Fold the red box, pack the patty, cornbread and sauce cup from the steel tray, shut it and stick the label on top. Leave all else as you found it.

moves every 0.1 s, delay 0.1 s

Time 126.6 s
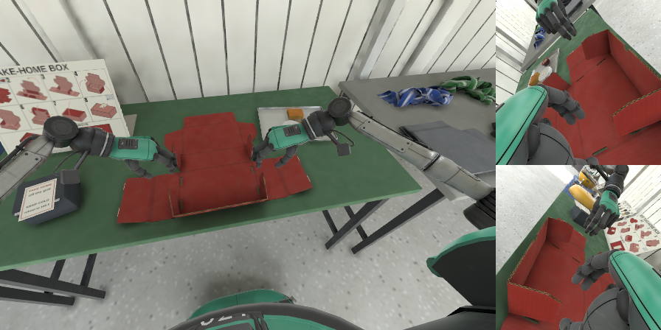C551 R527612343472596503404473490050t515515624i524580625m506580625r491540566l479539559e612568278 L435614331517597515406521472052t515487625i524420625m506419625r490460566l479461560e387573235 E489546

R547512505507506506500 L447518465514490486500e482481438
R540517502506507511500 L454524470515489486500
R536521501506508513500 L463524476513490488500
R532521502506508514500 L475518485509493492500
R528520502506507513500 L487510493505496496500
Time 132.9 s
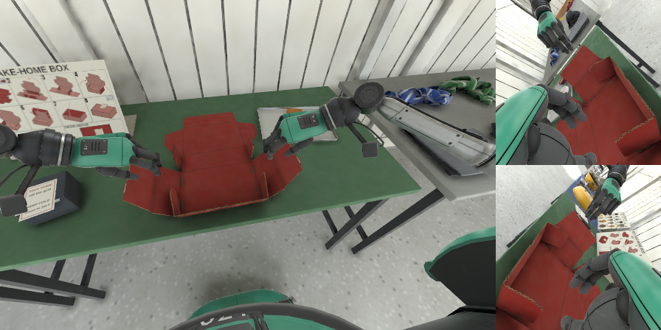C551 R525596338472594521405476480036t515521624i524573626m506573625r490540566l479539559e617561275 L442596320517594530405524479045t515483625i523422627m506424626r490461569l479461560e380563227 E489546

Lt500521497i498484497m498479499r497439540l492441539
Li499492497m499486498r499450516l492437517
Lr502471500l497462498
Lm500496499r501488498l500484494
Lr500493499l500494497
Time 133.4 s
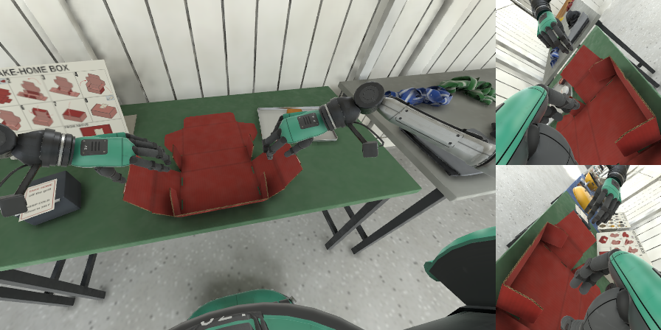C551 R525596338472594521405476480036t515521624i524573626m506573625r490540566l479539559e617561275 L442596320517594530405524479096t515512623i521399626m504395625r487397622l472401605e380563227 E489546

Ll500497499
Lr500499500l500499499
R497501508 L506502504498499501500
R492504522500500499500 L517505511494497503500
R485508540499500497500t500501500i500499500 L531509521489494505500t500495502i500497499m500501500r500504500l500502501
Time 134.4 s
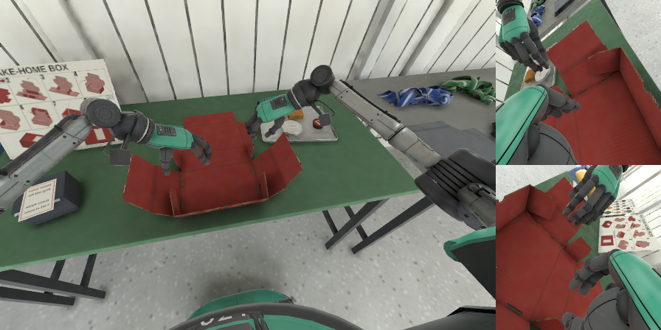C551 R513608370480596518404484479027t515527624i524568625m506569625r490540565l478539559e587570299 L467609336501600500409501459093t515508624i521402627m504397625r487397622l472400605e399575259 E489546

R485540530501500495500t501510498i499495499m500495499r500500498l501500499e455500518 L525554508
R490535518501500496500t500502500i500497500m500496500r499500500l501500500e469501509 L521559504
R494528510t500507498i500496499m500497499r500500499l500500499 L517552503501500500500
R497524506t499496501i501501501m500500501r500500501l500500501 L513541501
R498518504t500503500i500499500m500499500 L507529500
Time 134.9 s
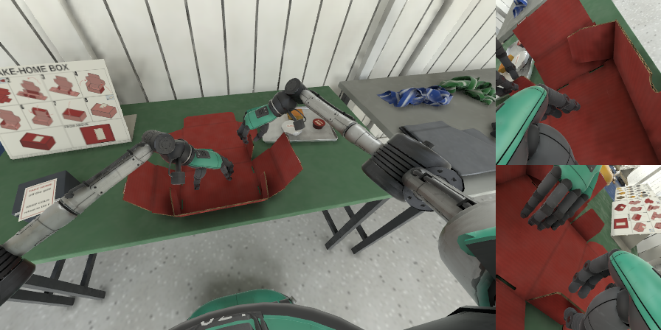C551 R508625380485597517403489478018t515532623i524564625m506566624r490540565l479539559e570571305 L478635339500600499409499459093t515508624i521402627m504397625r487397622l472398604e410583262 E489546

R499510501t501509498i499495499m500495499r500501498l500501498 L503521500
Rt500497501i500501500m500500501r500500501l501500500 L500517500
Rm500501501r500500501 L500515499
Rt499498502i501498501m500497501l500499501 L499515498i500495499
Ri500496500 Li500494498
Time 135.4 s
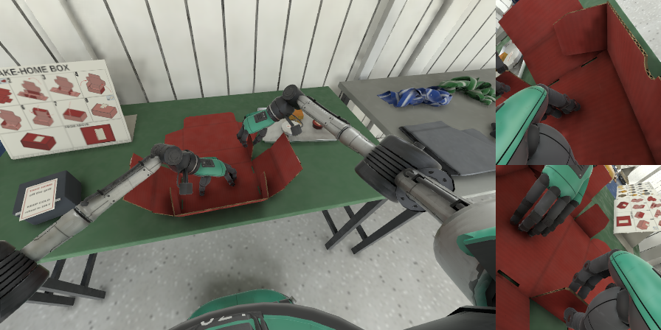C550 R508627381486597518403490478020t515530624i524565625m506564625r490540566l479539559e569571306 L479641340501600502409502459093t514509624i521402627m504399624r487397622l472398604e412586262 E489546

Rt500505500i500495500m500495500 Li501493498
Rt500505500i500495500m500495500 Lt501499501m499498502
Rt500505500m500495500 Lt501498501i500499500m499497502
Rt500505500i500495500m500495500 Li500502501m499496502
Rt500505500i500494500m500495500 Lm499496502
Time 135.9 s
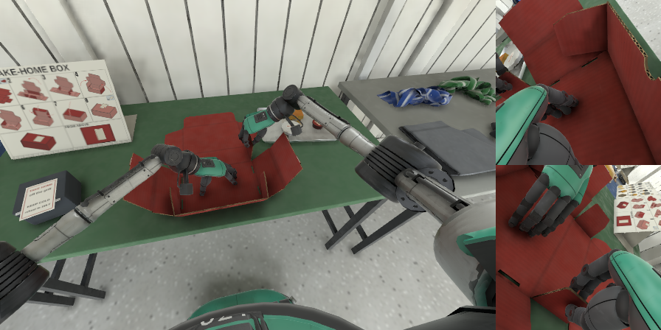C551 R508627381486597518403490478004t515538625i524557626m506556625r490540566l478539559e569571306 L479640340502600502409502459096t515509624i521396625m504400624r487397622l472398604e412586262 E489546

Rt500505500i500494500m500495500 Lt501498500m499496502
Rt500502499i500498499m500499499 Li500501500m499495502
Rt501514494i498495497m499495496r500500498l501501499 Lt501497501
Rt503526488i497490495m499490493r500500497l501501497
Rt504532484i496486494m499485492 Lm498494501
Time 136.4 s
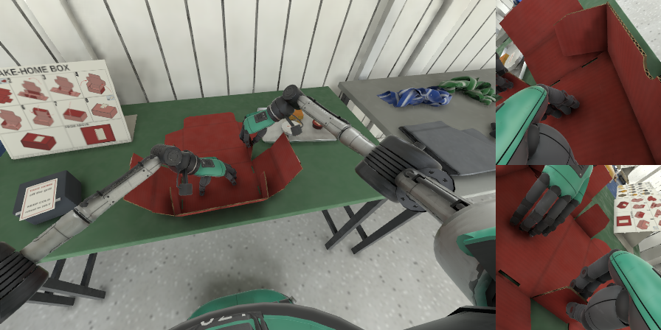C551 R508627381486597518403490478000t515540624i524554625m506554625r490540565l479539559e569571306 L479640340502600502409503459095t515509624i521398625m505399625r487397622l472398604e412586261 E489546

Rt504530485i496485493r500500497l501500497 Lt502497500
Rt504529485m500485492r500500497
R500499502l500500498 Lt502497500m498493501
R500497498502500498500r500500497l500500498 L499517499t502496501
R499494493503500496500 L499519499t502495501
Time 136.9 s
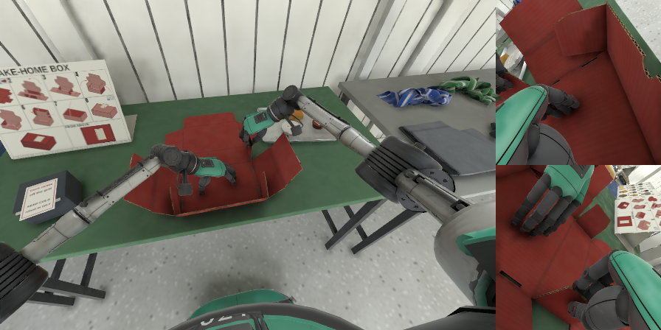C551 R508627380486597518403490478000t513541624i521553625m502553625r490540561l479540555e569572305 L479640340502600502409503459095t515509623i521398625m504399625r487397622l472398604e412586261 E489546

R498493488503500494500r500501497l500501498
R498493487503501494500 Lm497492501
R499494486503501496500
R501495485502501498500r500501498l500501498 Lm497491500
R503497484501501500500 Lm496491500
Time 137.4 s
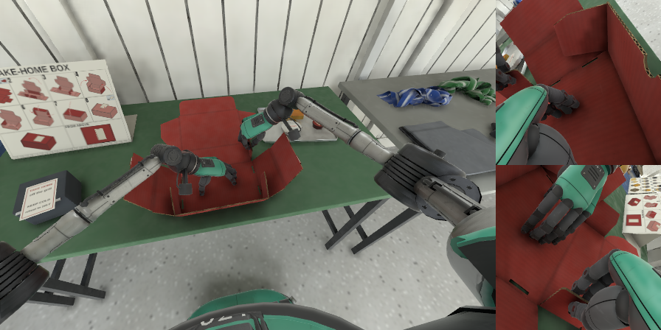C551 R508625373495597525402501479000t513541624i521553625m501553624r490541557l478541552e580573301 L479640340502600502409503459096t516509623i521398625m505399625r487397622l472398604e412586261 E489546

R503498484501501500500
R502499483501501500500t505530485r499501499l500501500 Lt500495501
R501500483501501499500 L497519498t499495501
R501502483501502499500 Lm496498502
R500504483501503500500 Lm496499502
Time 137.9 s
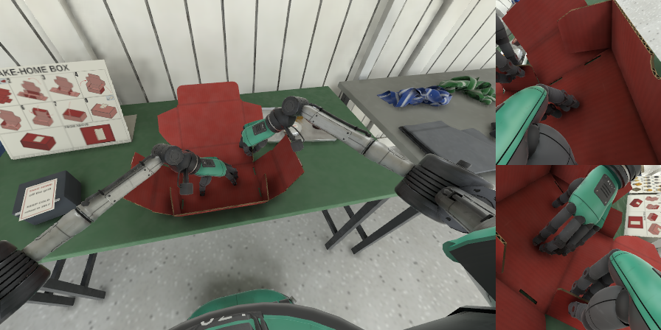C551 R509625365497595530402503481000t512541624i521553625m502552624r490542556l478542551e588575296 L480641340501600502409502459096t517510623i521398625m504393624r487397622l472398604e412586262 E489546

R500506483501504500500 Lt498494501m496500502
R500508484501504500500 Lm496501502
R500510485501503501500e513500491 Lt498494501m496502502
R501512485500503501500 Lt498494501m496503502
R501513486500503502500 Lt497494501m496504502
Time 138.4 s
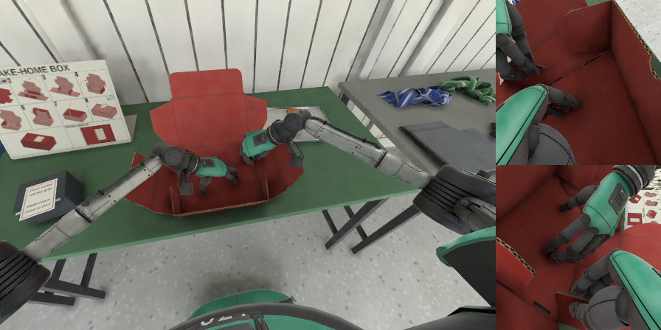C550 R510628359498594534401502487000t512541624i521553625m502552624r490542556l478542551e593576293 L480641340502600502409502459096t516509623i521398625m504393625r487397622l472398604e412586262 E489546

R501514488500502502500 Lm497505502
R501511492499501501500 Lm497506502
hold
R500505498498500500500 Lm497507502
Lt497494501m498508502
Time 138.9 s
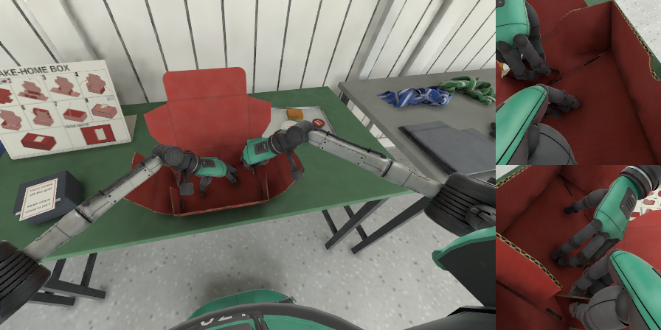C550 R510631356497593536400500490000t511541624i521553625m502552624r490542556l478542551e597576289 L480641340502600502409502459096t516510623i521398625m503394625r487397622l472398604e412586262 E489546

hold
R500505499 Lm498509503
R500508498 Lm498510503
R500511497
R500513496 Lt497493501m498511503
R501513497
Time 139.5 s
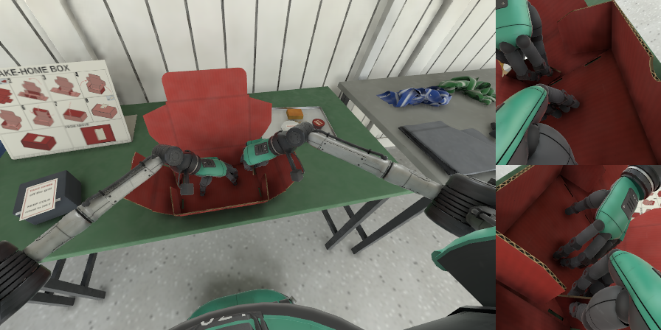C550 R510632355496593536400500490000t511541624i521554625m502552624r490542556l478542551e597577289 L480641341502600502409503459096t515511623i521398625m503394625r487397622l472398604e412586262 E489546

R501514497 Lt497493501m499512502
R501514498 Lm499513502
Lm499514502
hold
Lm500515502
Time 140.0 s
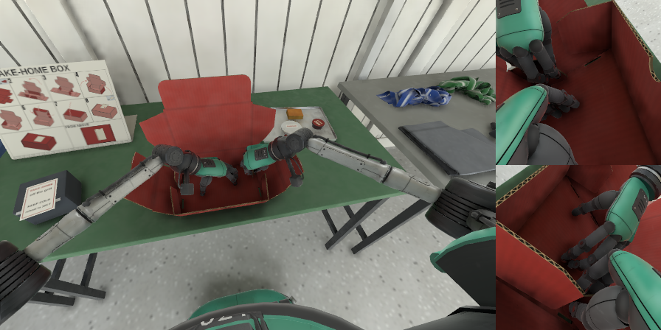C550 R510635354496593536400500490000t512541624i521554625m502552624r490542556l478542551e597578288 L480641341502600502409503459096t515511623i521398625m503394625r487397622l472398604e412586262 E489546

Rt505530485i499484493r500501500
L494516499t497495501i500498500m500514503r500498500l500499499
L494504498
L493488498m500515503r500499500e491492502
L493464499t498497500l500499500
L493443500t502502500m501500500
R502506500 L485438497500500499500t503504500m501489498r500499500
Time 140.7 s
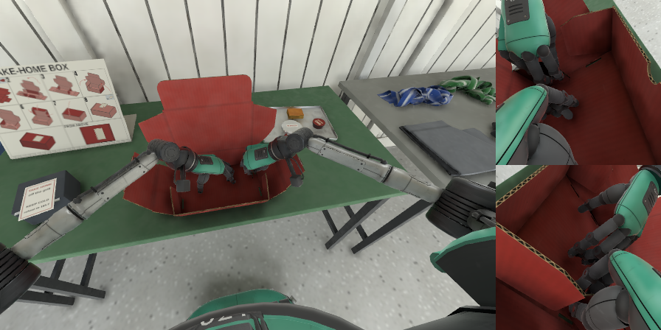C551 R510635353496593535400500490000t512541624i521554625m502552624r490543556l478542551e598577287 L478631339500600501409501459088t512506624i521396625m503409628r487396622l472397603e408581262 E489546

L474442494501499497500t503501501i500503501m501491498r500503500l500503501
L460453490502499494500t501502500i499500500m500492498r500499500l501500500
L448462487502499492500i500499500m500496499r500499500l500499499
L442469486503499491500l500499500
Rt504530485i499483492m503488494 L440472485503498491500l499500500
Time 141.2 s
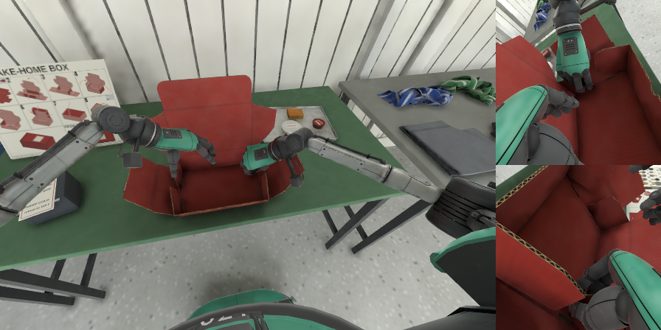C551 R510635353496593535400500490000t512541624i521554625m502552624r490543556l478542551e597577287 L463607335507600504410508457096t515509624i521397625m504397625r487395622l472397603e395575254 E489546

L439480483503498491500m500499500l500499499
L437489480504498491500e475480454
L437502478504497492500e479479452
L437511477504496492500l500501501e484479454
L438517477503496492500
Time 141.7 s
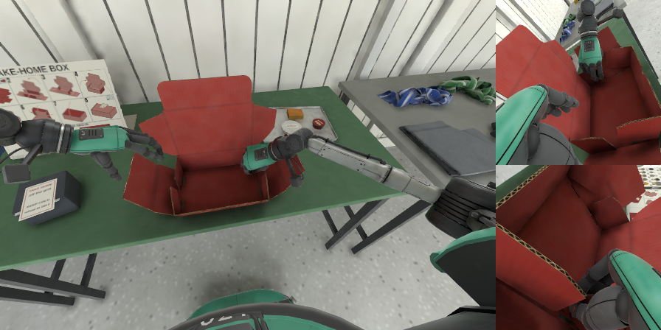C551 R510635353496593535400500490000t511541624i518554625m501552624r490543556l478542551e597578287 L429599325524596514415527455096t515510624i521397625m504395625r487395622l472397603e380564227 E489546

L441521477503496493500l500501501
L453532481503497494500l500499499
L469543487502498496500
Rt503529485 L492545494501499498500
L510537500499499500500e506516503
